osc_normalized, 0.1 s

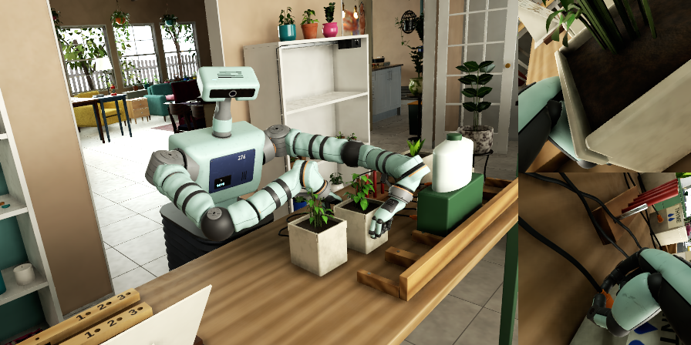R 501 144 37, 32 -4 -95, -7 100 -6, 0, tips 16 30 90, 16 45 91, 6 38 53. L 642 151 38, -20 2 -98, -7 100 3, 11, tips 13 -23 90, 14 -56 92, 5 -37 62. Base. Camera 1275 -711 564, -77 57 -29, 62 78 -9

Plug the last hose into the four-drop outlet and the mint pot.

[0.005, 0.002, 0.000, 0.000, 0.000, 0.000, 0.99, 0.000, 0.000, 0.000, 0.000, 0.000, 0.000, 0.000, 0.000, 0.000, 0.000, 0.000, 0.000, 0.000, 0.000, 0.000, 0.74, 0.000, 0.000, 0.000, 0.000, 0.000, 0.000, 0.000, 0.000, 0.000, 0.000, 0.000, 0.000]
